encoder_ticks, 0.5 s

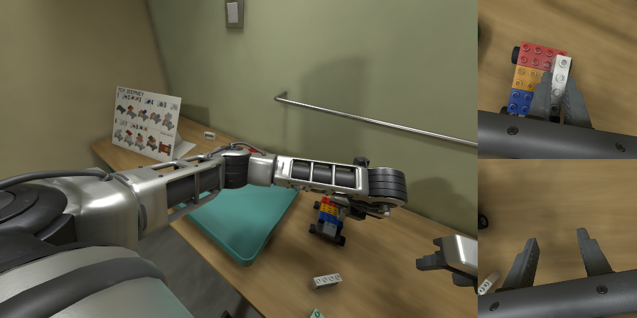R joints 57 53 -60 118 -118 90 49, 439 -211 866, 28 4 -96, 13 -99 0, 46. L joints 68 4 -80 79 -141 88 80, 530 -35 838, 49 6 -87, 13 -99 1, 14. Torso joints 360. Base. Head 35 38. Camera 107 50 1246, 65 45 -62, 57 -82 0
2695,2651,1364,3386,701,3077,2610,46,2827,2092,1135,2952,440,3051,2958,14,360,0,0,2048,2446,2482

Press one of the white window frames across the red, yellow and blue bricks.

2697,2648,1365,3376,705,3076,2604,46,2805,2081,1124,2907,448,3022,2944,0,358,0,0,2048,2446,2482
